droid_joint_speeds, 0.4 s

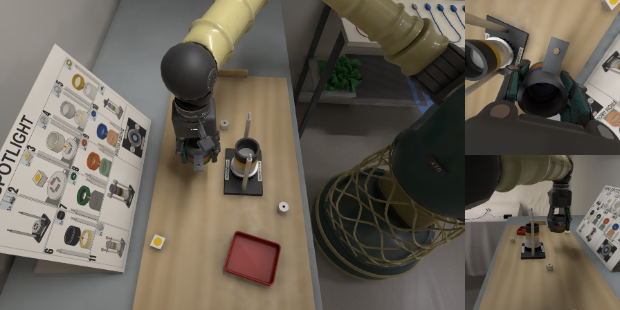R joints 123 41 64 88 -65 -88 -28, 806 -238 125, -1 1 -100, 94 -34 -1, 55. Torso joints 414. Camera 895 86 655, -25 -46 -85, -91 41 5

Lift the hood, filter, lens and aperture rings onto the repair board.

[-0.20, -0.01, -0.05, -0.06, -0.12, 0.18, -0.14, 0.63, 0.000]
